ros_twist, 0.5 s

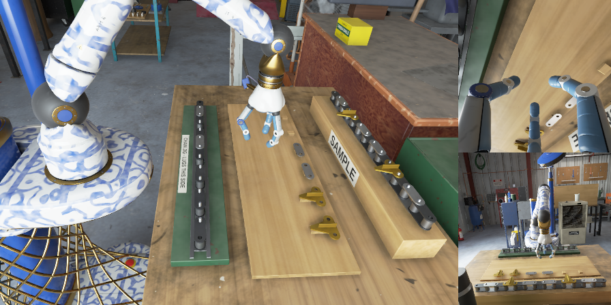R 528 58 68, -3 -1 -100, 100 2 -3, 56, tips 0 -36 147, 31 18 146, -31 18 146. Base. Camera 381 -628 533, 7 79 -60, 100 -5 5

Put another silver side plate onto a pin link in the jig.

twist: {linear: {x: 0.199, y: 0.007, z: -0.040}, angular: {x: 0.01, y: -0.02, z: -0.02}}
gripper: {position: 0.055}
thumb: {thumb_x: 0.000, thumb_y: 0.000, thumb_z: 0.000}
index: {index_x: 0.000, index_y: 0.000, index_z: 0.000}
middle: {middle_x: 0.000, middle_y: 0.000, middle_z: 0.000}
cmd_vel: {linear: {x: 0.000, y: 0.000}, angular: {z: 0.000}}
